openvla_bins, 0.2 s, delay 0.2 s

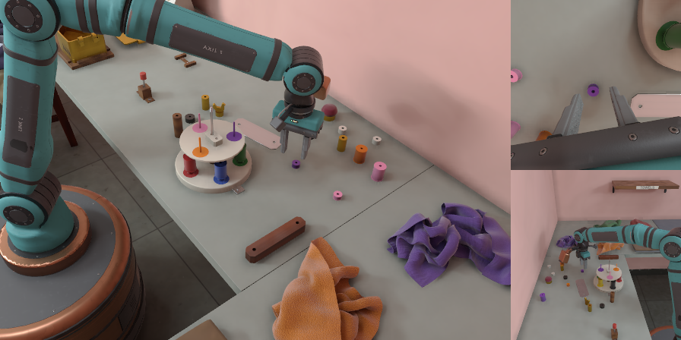R 95 -48 1160, -3 72 69, -91 -31 28, 42. Base. Camera 817, 3 -73 -69

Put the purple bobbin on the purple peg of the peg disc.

128 128 128 128 128 128 97 128 128 128
